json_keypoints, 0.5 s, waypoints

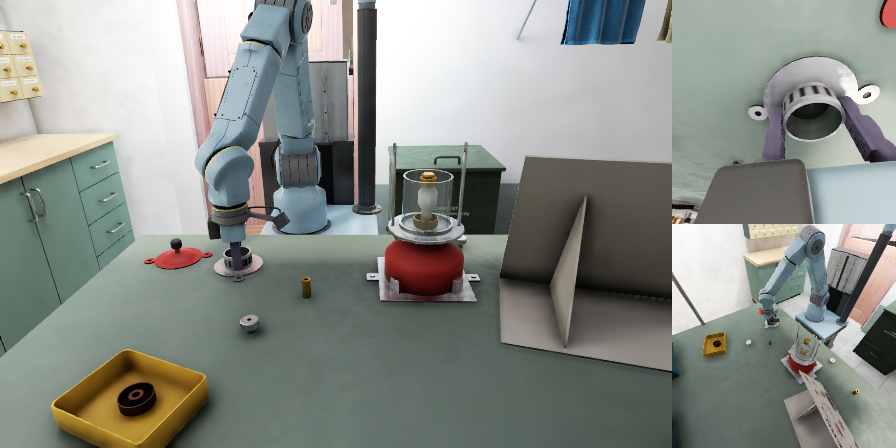R 459 -65 20, 1 0 -100, -97 -26 -1, 53. Base. Camera 1184 180 405, -92 -7 -39, -6 100 -3
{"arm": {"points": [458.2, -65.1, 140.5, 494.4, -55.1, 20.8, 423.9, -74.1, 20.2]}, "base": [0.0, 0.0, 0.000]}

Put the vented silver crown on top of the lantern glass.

{"arm": {"points": [458.8, -57.8, 167.9, 490.2, -47.9, 48.2, 429.2, -66.6, 47.6]}, "base": [0.0, 0.1, 0.000]}
